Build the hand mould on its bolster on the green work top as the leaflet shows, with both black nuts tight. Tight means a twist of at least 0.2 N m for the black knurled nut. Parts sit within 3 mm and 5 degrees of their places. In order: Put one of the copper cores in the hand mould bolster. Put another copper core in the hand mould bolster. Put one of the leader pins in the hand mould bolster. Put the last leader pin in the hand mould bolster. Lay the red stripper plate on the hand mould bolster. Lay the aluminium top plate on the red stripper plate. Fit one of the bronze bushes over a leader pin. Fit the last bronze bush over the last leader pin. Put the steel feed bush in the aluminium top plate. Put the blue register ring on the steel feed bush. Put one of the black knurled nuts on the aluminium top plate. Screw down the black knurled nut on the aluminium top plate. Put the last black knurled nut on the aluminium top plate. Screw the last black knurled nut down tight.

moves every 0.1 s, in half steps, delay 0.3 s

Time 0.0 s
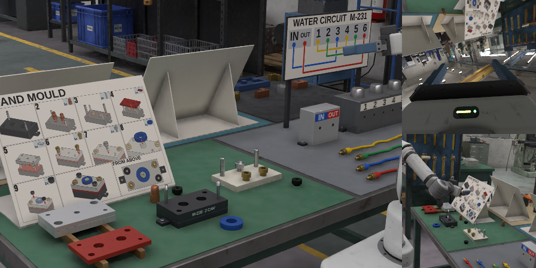C516 R585560634404519520477482404110e611504545

hold
B504500500
B514500500
B525500500
B529500500
B524500500
B513500500
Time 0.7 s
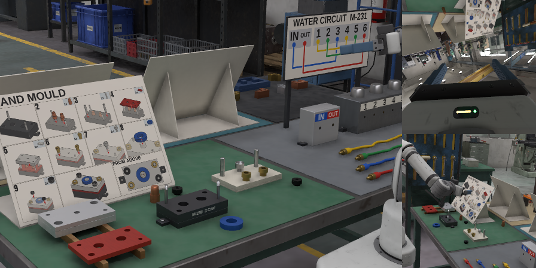C516 R582559637404519520477482404110e609503547

hold
hold
hold
hold
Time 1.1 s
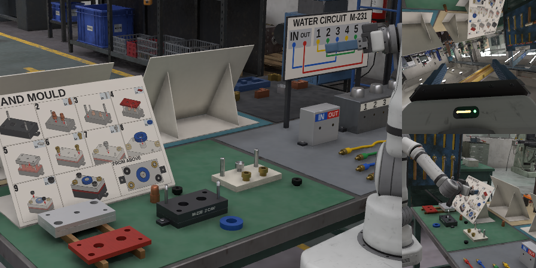C516 R577560643404520520477482404110e603504555

hold
hold
R498502502
R494508504504496494500
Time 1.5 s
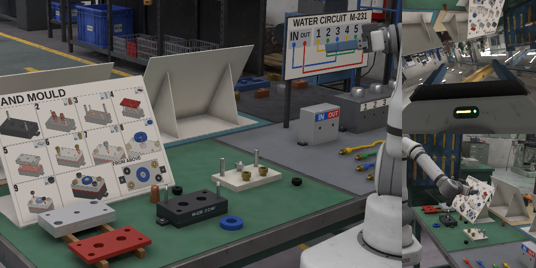C516 R577560643404519520477482404110e603504555

R491516511507492487500
R485526517509488481500
R478536524514482475500
R472546528520476468500
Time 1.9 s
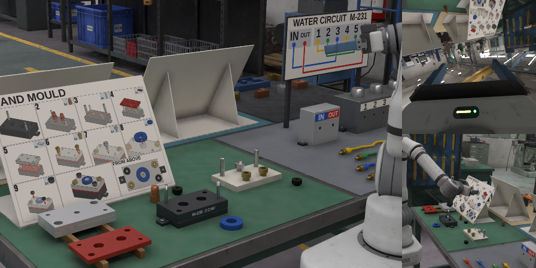C516 R576561644404522518478485404110e603504555

R468554534525472462500
R463560543531466458500
R457564549539460455500
R452564558545454455500
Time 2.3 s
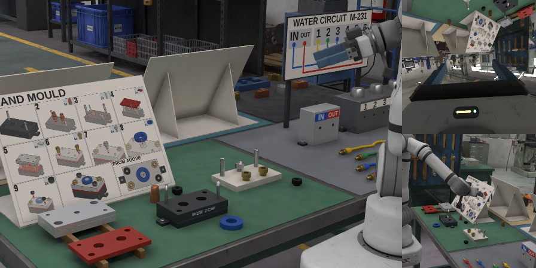C516 R570571650410543506495503400110e605504565

R446562564549448454500
R437560573555444456500
R424556580559440458500
R410546581561436459500
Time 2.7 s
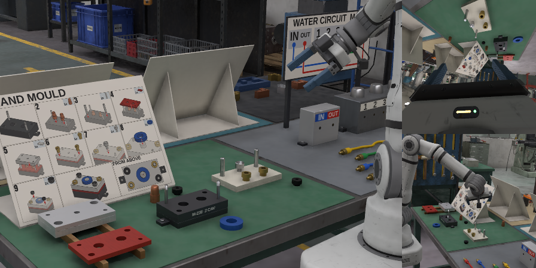C516 R561584660426567497529527408110e604505575

R395536580564432463500
R381526577566432467500
R371518569566432469500
R360508558562434473500
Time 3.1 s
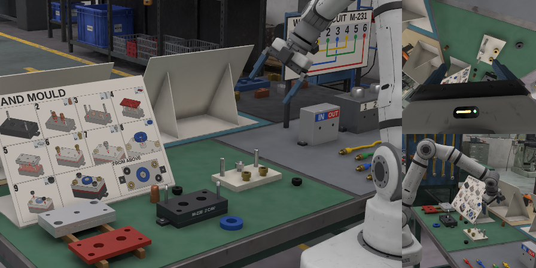C516 R539596680454589505580544459110e592511593

R355498545559438478500
R358492530555442482500
R365490516549446486500
R378488507543454489500
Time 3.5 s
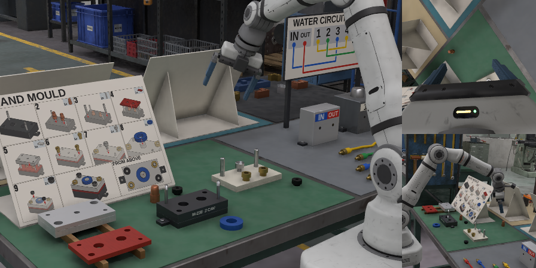C516 R513599691465590524593532515110e580516599

R396488500535462491500
R417488494528470494500
R443490494520480497500
R468494494510490499500
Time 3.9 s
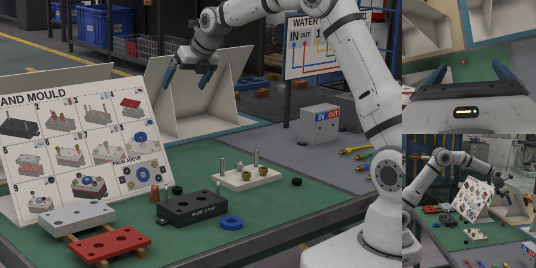C516 R485597694462583540581510557110e567522601

R488498497504496502500
hold
hold
hold
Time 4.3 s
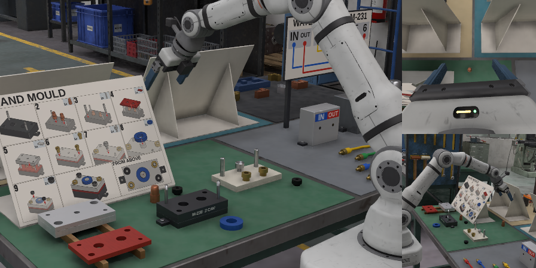C516 R474595693458579545573500568110e561525601

R500498500500500500460
R500498500500500500460
R500500500500500500460
R500500500500500500460
R502500500500500500460
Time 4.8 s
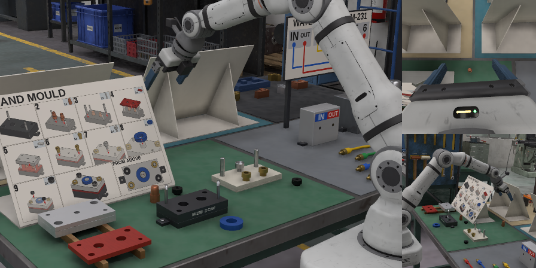C516 R474595693458578545573500569110e561525601

R502500500500500500460
R500500500500500500462
hold
hold
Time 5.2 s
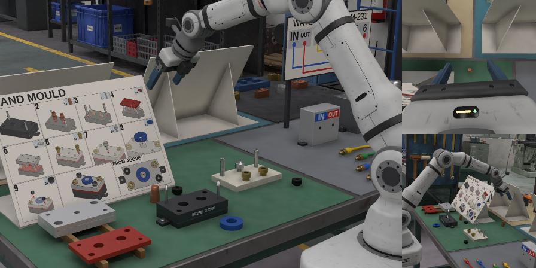C516 R474595693458579545573500569076e561525601

hold
hold
hold
hold
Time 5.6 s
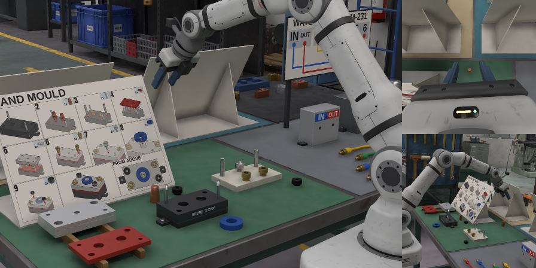C516 R474595693458579545573500569045e561525601

hold
R500502500
R500510500e500512500
R500524500e500526500
R500538500e500538500
R500546500e500542500
R502552500e498544502
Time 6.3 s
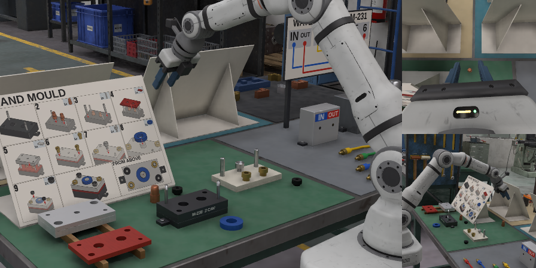C516 R474596693458578545573500569043e561526601

R502546500e500542500
R500542498e500542500
R500538498e500542500
R500542500e500542500
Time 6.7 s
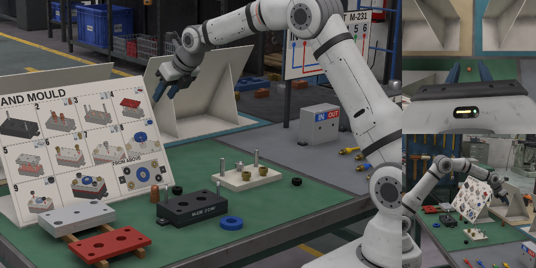C516 R474606693458579545573500569043e561535601

R500540500e500542500
R500542500e500542500
R500542500e500542500
R500542500e500542500
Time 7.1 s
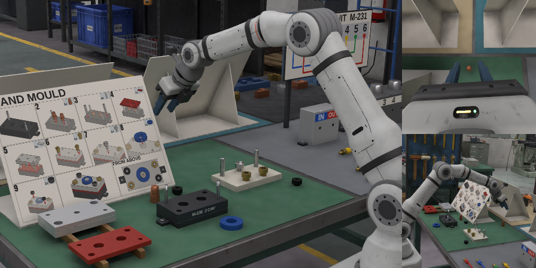C516 R474617693458578545573500569043e561546601

R500540500e500542500
R500540500e500542500
R502534500e502540500
R502524500e502536498
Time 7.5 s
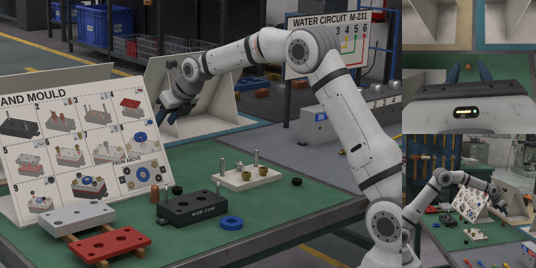C516 R474625693458578545573500569043e561553601

R500510500
hold
hold
hold
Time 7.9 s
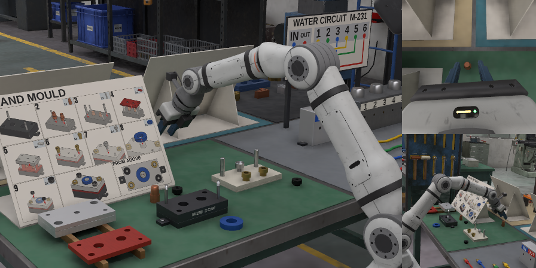C516 R474633693458579545573500569043e561563601

hold
R496512500
R490524501
R486534503
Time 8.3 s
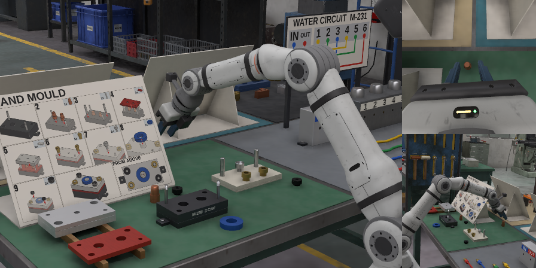C516 R474633693458579545573500569043e561562601

R488536503
R494530500
R498522500
R500512500
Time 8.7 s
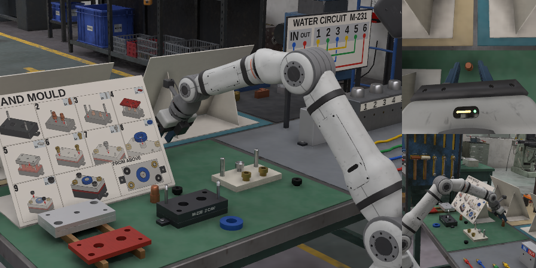C516 R471639694458579545573500569043e558565603

hold
hold
R502498500500500500460
R502498500500500500460
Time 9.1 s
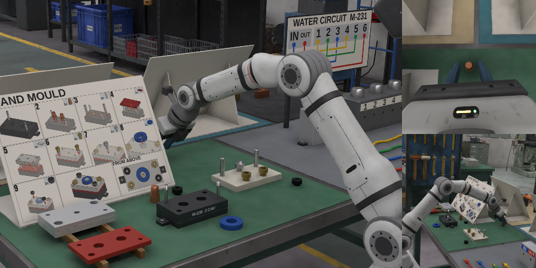C516 R471642694458579545573500569043e557566603

R500498500500500500460
hold
hold
hold
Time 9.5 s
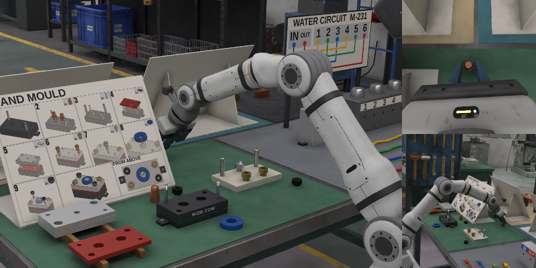C516 R471642694458579545573500569027e558566603

hold
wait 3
R500482498
R500458498500496500500
R502424496500492500500
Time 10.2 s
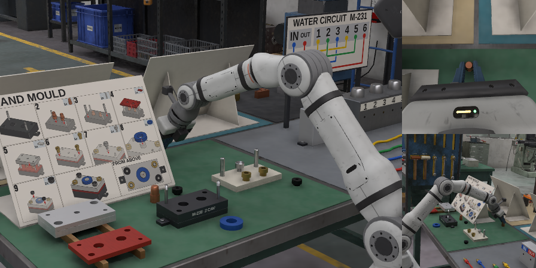C516 R471642694458579545573500569018e557566603

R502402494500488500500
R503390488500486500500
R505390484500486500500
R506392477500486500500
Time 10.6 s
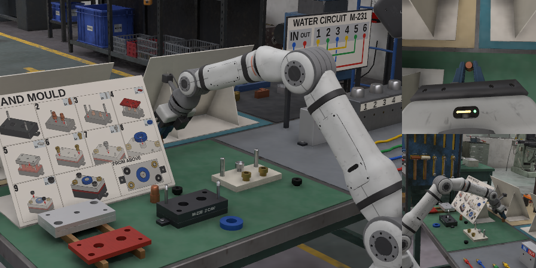C516 R471628693455579543569500572018e560563601

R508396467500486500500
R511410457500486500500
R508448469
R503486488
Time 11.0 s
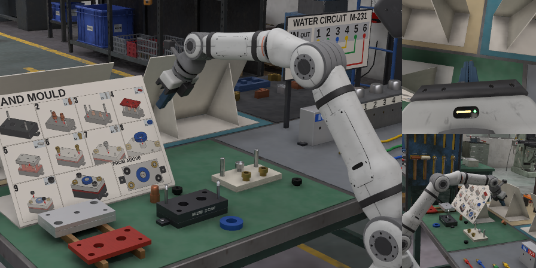C516 R472607689452579538562500578000e564560598

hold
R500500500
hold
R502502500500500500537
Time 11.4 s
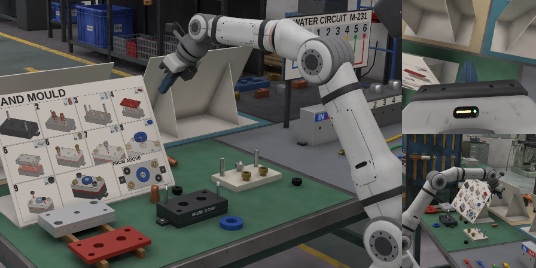C516 R473598684450579536558500581000e567556594

R511512489500504500500
R524524478502508502500
R534548467502510504500
R538574465502514504500
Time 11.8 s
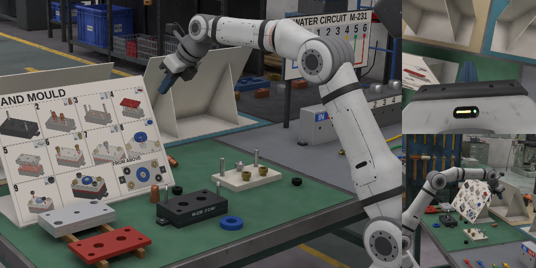C516 R474598684450579536559500581004e567556594

R530596476502518504500
R517606487504518504500
R508608495504516502500
R504604500502516502500
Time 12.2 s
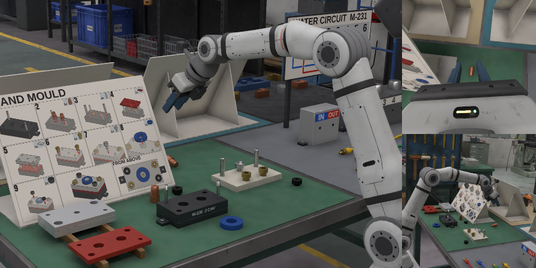C516 R481611677452577542566500575037e573551587

R504584502502514502500
R502558500502508502500
R502528500502504502500
R502510500500502500500
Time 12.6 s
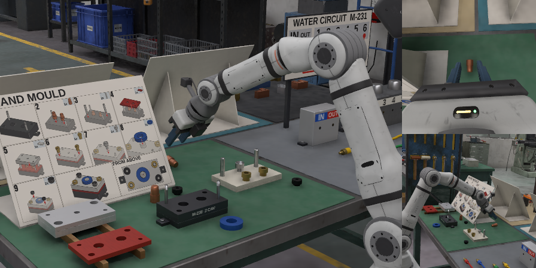C516 R483634676456575550575500567037e571551587

R500502500
hold
hold
R500514498500502500500
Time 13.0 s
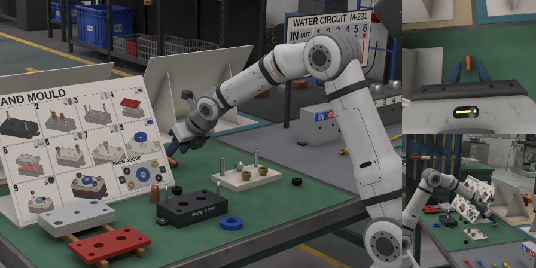C516 R483639676457574552577500564037e569553588

R500532496500504500500
R498538496502504500500
R500532498
R500520500
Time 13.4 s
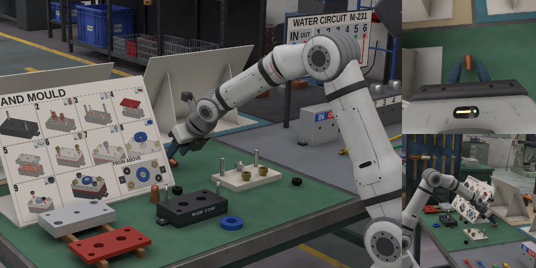C516 R483642676457574552577500564037e568553589

hold
hold
R500498500500500500463
hold
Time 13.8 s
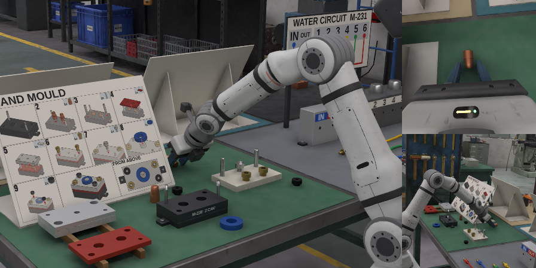C516 R483648676458574553578500563037e566555590

hold
hold
hold
hold
hold
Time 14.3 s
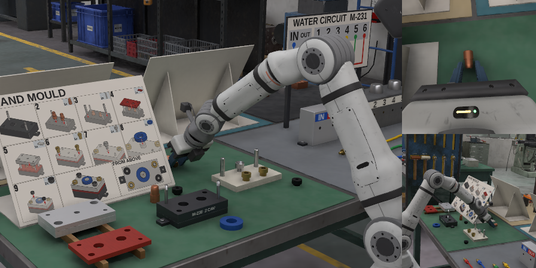C516 R483647676458574553578500563024e566555590

hold
R508482497
R516464495498500500500
R520454493496492496500
R517458491491482493500
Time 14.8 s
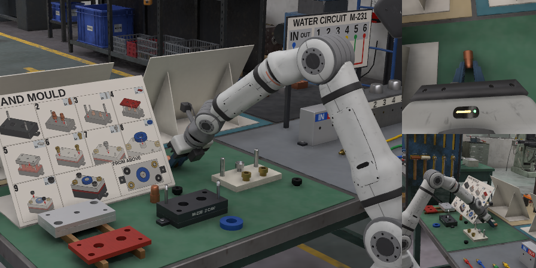C516 R483647676458574553578500563019e566555590

R515462485487474489500
R515464481487470487500
R512468475487468487500
R512474471487468485500
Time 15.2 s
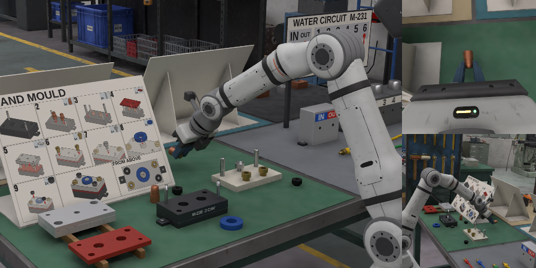C516 R487638674457578546572500569019e572551587

R512476469489468483500
R512478467491468483500
R513480463491468483500
R513484461491468483500
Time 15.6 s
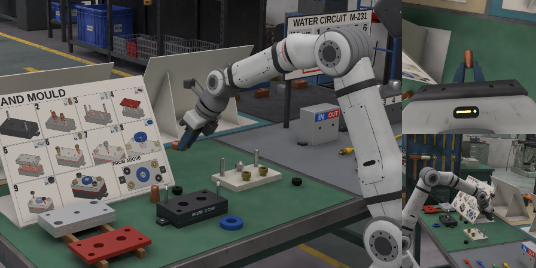C516 R490632668457586528554500584019e575550587

R511486461493468480500
R511488461495468480500
R511490461497468480500
R511490461497470480500
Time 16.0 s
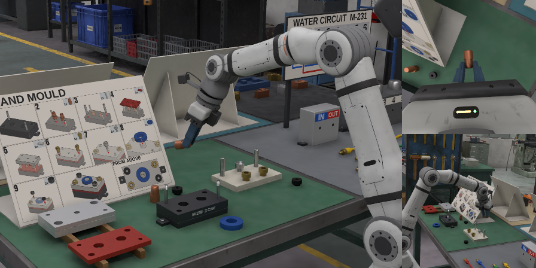C516 R492628660465593512532500595019e574550586

R509492461496470478500
R509494461499468480500
R509494461501468480500
R509492461503470480500
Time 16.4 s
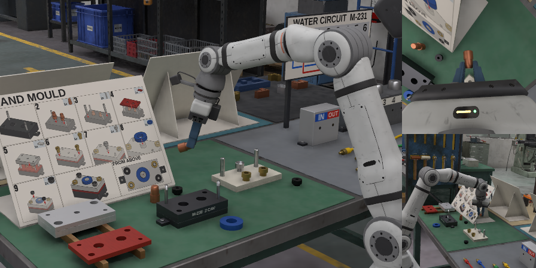C516 R495626653476597503512500599019e573550586

R509494463503470480500
R509494463503468480500
R509494463505468480500
R509494463507470481500
